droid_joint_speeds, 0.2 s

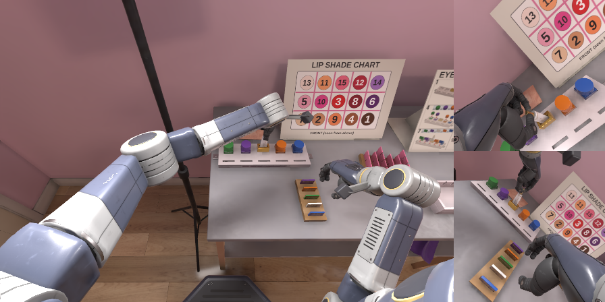R joints 62 7 -32 116 26 -92 -33, 404 -310 97, -1 0 -100, 98 19 -1, 43, tips 14 18 124, 23 76 125, 7 76 126, -10 40 66, -21 39 60. L joints -15 69 -71 45 32 -67 59, 607 -136 102, -2 0 -100, -99 10 2, 0, tips 18 -35 106, 19 -55 107, 6 -44 74, -10 -40 65, -21 -39 59. Torso joints 610. Base. Head 0 53. Camera 108 -1 663, 60 0 -80, 0 -100 0

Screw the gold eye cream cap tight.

[0.00, 0.01, 0.00, 0.01, 0.00, -0.01, 0.01, 0.55, 0.000, 0.000, 0.000, 0.000, 0.000, 0.000, 0.000, 0.000, 0.000, 0.000, 0.000, 0.000, 0.000, 0.000, 0.000, 0.09, 0.01, -0.06, 0.07, 0.13, 0.11, -0.24, 1.00, 0.002, -0.029, -0.017, 0.005, 0.017, -0.011, 0.000, 0.000, -0.007, 0.000, 0.000, -0.006, 0.002, 0.002, -0.005, -0.004, 0.000, 0.000, 0.00, 0.00, 0.00]
